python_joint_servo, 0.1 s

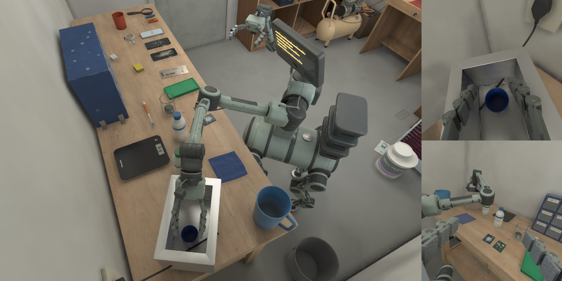R joints 52 49 -5 133 -65 65 0, 379 -60 285, 18 97 -18, 98 -19 -5, 116. L joints 100 10 69 92 79 62 0, 296 781 182, -19 70 -69, 96 26 0, 63. Torso joints 236. Camera 160 951 943, 20 -54 -82, -94 -35 0
right.servo_j([0.901, 0.855, -0.095, 2.326, -1.140, 1.130, 0.008])
right.gripper.move(0.116)
left.servo_j([1.751, 0.179, 1.211, 1.604, 1.378, 1.080, -0.009])
left.gripper.move(0.063)
torso.move(0.236)

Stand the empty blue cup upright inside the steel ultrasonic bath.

right.servo_j([0.900, 0.855, -0.094, 2.326, -1.140, 1.131, 0.008])
left.servo_j([1.809, 0.209, 1.149, 1.523, 1.316, 1.144, 0.017])
left.gripper.move(0.100)
